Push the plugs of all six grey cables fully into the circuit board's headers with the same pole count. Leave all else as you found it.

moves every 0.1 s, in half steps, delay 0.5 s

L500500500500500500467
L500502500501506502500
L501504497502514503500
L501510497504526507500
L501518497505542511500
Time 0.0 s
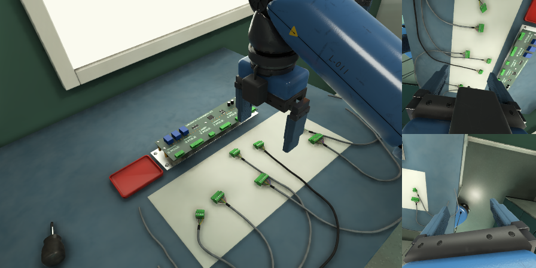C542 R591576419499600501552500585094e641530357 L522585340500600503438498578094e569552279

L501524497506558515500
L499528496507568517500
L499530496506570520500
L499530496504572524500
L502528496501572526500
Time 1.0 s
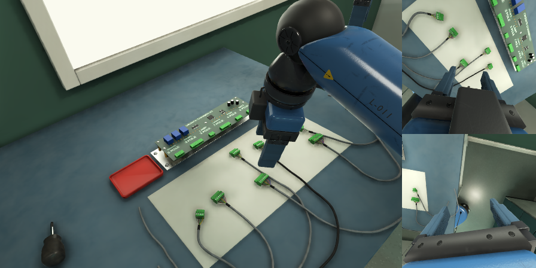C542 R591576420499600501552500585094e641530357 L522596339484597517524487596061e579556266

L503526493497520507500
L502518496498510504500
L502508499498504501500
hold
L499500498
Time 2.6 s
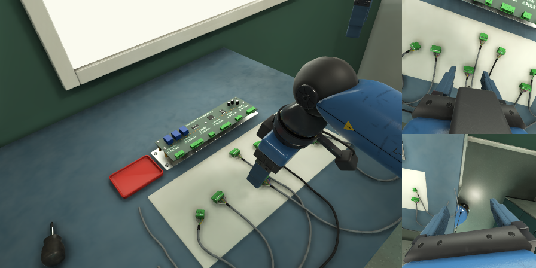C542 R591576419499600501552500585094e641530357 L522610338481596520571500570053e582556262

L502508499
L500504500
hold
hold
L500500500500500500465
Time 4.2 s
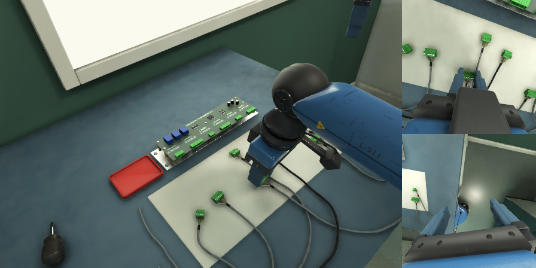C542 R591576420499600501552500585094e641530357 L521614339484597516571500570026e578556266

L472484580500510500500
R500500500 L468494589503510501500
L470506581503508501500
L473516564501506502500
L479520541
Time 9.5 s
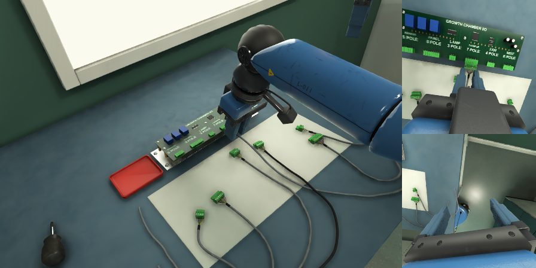C542 R591576419499600501552500585094e641530357 L511609368483596522579500562018e564548288

L498498501
L502496496504500502515
L502498496
L502500496501500502500
hold
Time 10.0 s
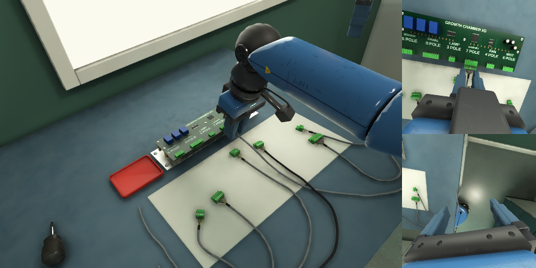C542 R591576419499600501552500585094e641530357 L510609368483596522579500562018e564548289

hold
hold
R498500501
hold
hold
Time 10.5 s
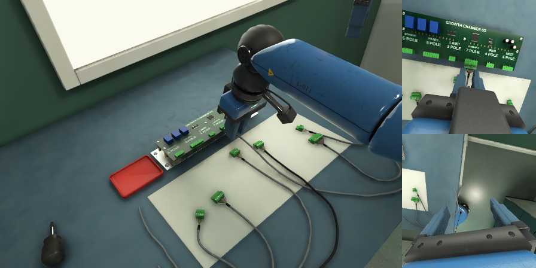C542 R591576419499600501552500585094e641530357 L511609368482596523579500562018e565549288

hold
hold
hold
hold
hold
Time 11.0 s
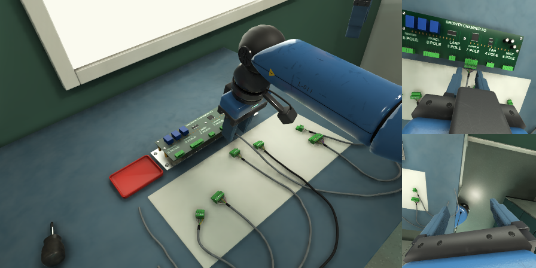C542 R591576419499600501552500585094e641530357 L511609368482596523579500562033e565549288

L502492499500500500503
L501482494500500500520
L499474484
L496472469501498502500
L489480445501494502500
L478488421501492502500
L473494407504492502500
L471500404504490502500
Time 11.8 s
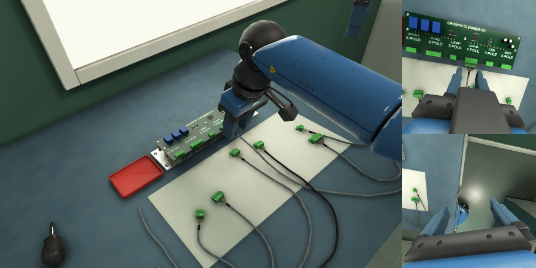C542 R591576420499600501552500585094e641530357 L510605366482595523578500562051e566549286

L472506408502490503500
L476510418502492503500
L484518436501494502500
L487524456501496502500
L491522472501496502500
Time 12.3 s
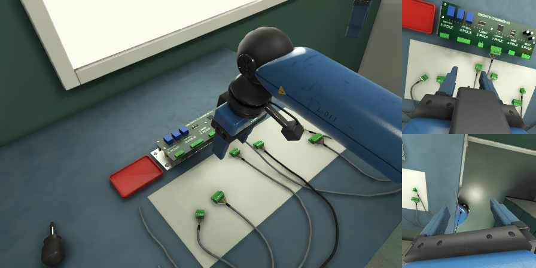C542 R591576419499600501552500585094e641530357 L504603342478594524573499568053e571554272

L496516483
L498506494
hold
hold
hold
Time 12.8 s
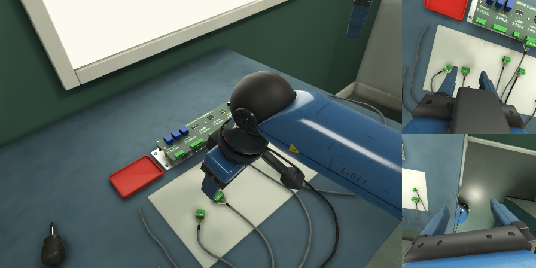C542 R591576420499600501552500585094e641530357 L500608328475594525570499571053e577556264

hold
L498508501500500500478
L495518503
L495524503
L498524504
L499518503
L500512500
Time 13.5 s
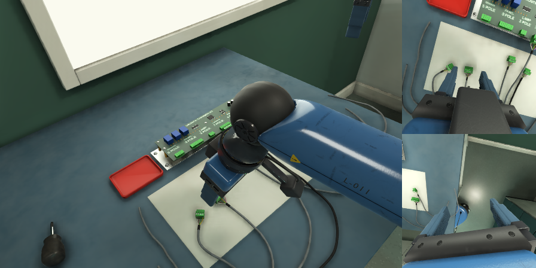C542 R591576419499600501552500585094e641530357 L500608328475594525570499572053e577556264

hold
hold
hold
L500500500498500501469
hold
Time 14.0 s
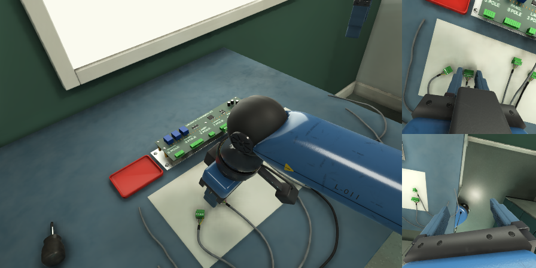C542 R591576420499600501552500585094e641530357 L499615329475594525570499572031e576555265

hold
hold
hold
hold
hold
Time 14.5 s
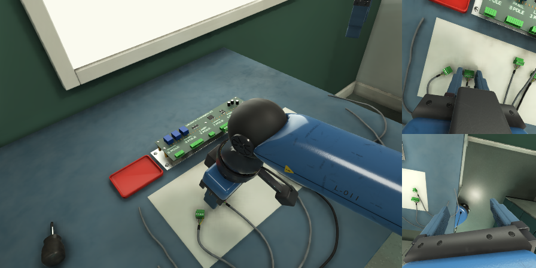C542 R591576419499600501552500585094e641530357 L499615329475594524570500572031e576555265

hold
L501490502
L503478505
L506462508500502500500
L509450510
L515448522500502500500
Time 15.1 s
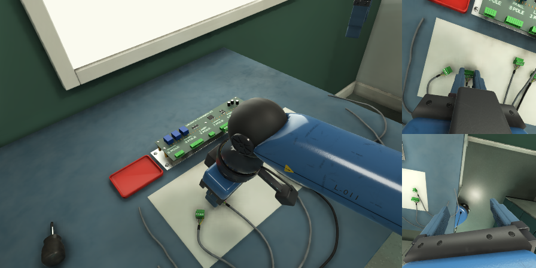C542 R591576419499600501552500585094e641530357 L499615329475594524570500572022e576555265

L521456534500504500500
L530472552500506500500
L540486567502506499500
L547494577502506499500
L549496580500506500500
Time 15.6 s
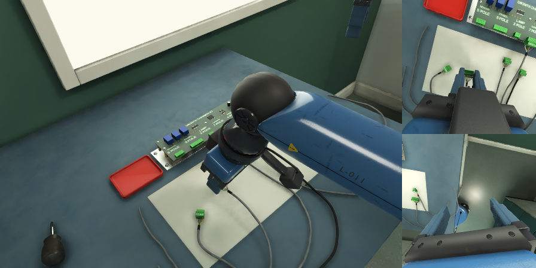C542 R591576419499600501552500585094e641530357 L501604332475594525571500571022e576555265

L549496580500506500500
L549498580502506499500
L549498580502506499500
L548498578500506500500
L542502573500506500500
